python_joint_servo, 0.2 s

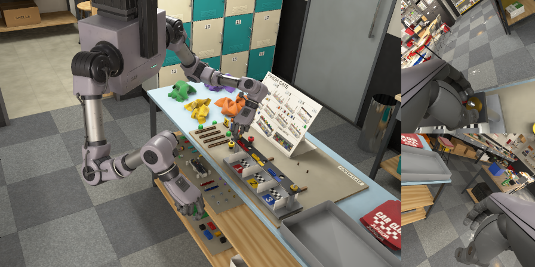R joints 9 18 125 16 -96 10, 481 -331 325, 0 0 -100, 100 0 0, 43, tips 15 18 124, 23 76 125, 5 76 125, -11 40 65, -27 38 59. L joints -3 39 106 77 -96 -83, 348 350 170, 0 0 -100, 15 99 0, 24, tips 14 -27 124, 22 -67 125, 5 -65 124, -12 -43 55, -28 -40 50. Torso joints 783. Base. Camera 907 -1070 1203, -39 73 -57, 87 50 4
right.servo_j([0.164, 0.318, 2.174, 0.281, -1.670, 0.179])
right.gripper.move(0.043)
right.move_thumb(0.015, 0.018, 0.124)
right.move_index(0.023, 0.076, 0.125)
right.move_middle(0.005, 0.076, 0.125)
right.move_ring(-0.011, 0.040, 0.065)
right.move_little(-0.027, 0.038, 0.059)
left.servo_j([-0.058, 0.679, 1.853, 1.338, -1.677, -1.449])
left.gripper.move(0.024)
left.move_thumb(0.014, -0.027, 0.124)
left.move_index(0.022, -0.067, 0.125)
left.move_middle(0.005, -0.065, 0.124)
left.move_ring(-0.012, -0.043, 0.055)
left.move_little(-0.028, -0.040, 0.050)
torso.move(0.783)
base.move(0.000, 0.000, 0.000)

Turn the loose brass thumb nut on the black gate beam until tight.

right.servo_j([0.165, 0.318, 2.174, 0.281, -1.671, 0.179])
right.gripper.move(0.042)
right.move_ring(-0.012, 0.040, 0.065)
left.servo_j([-0.248, 0.808, 1.977, 1.328, -1.259, -1.055])
left.gripper.move(0.030)
left.move_thumb(0.014, -0.024, 0.124)
left.move_index(0.022, -0.069, 0.125)
left.move_middle(0.005, -0.069, 0.124)
left.move_ring(-0.012, -0.042, 0.058)
left.move_little(-0.028, -0.039, 0.053)
